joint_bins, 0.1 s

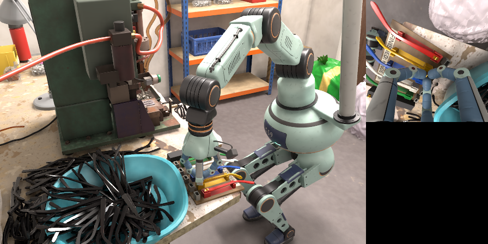R joints -32 39 59 -7 70 33, 547 323 38, -1 0 -100, 100 0 -1, 5, tips 0 -10 132, 9 5 132, -9 5 132. Torso joints 50. Base. Camera 848 926 593, -34 -80 -49, -92 40 -3

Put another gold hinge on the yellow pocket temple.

128 128 128 128 128 128 0 128 128 128 128 128 128 128 128 128 128 128 128 128
